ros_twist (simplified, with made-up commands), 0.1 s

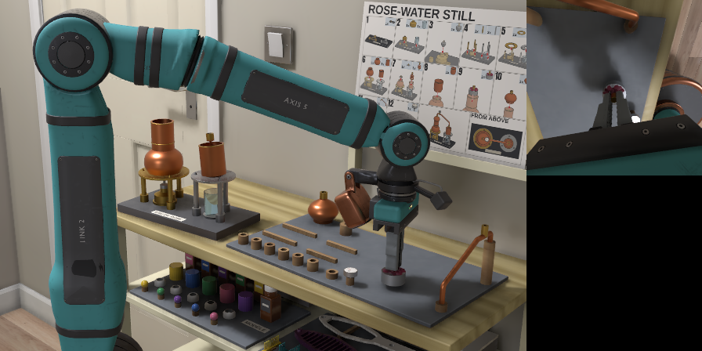R 495 -288 56, 0 0 -100, -91 -42 0, 10. Camera -443 -1133 598, 58 76 -29, 80 -61 0

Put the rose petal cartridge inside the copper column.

twist: {linear: {x: -0.022, y: 0.135, z: 0.154}, angular: {x: 0.00, y: 0.00, z: 0.00}}
gripper: {position: 0.000}
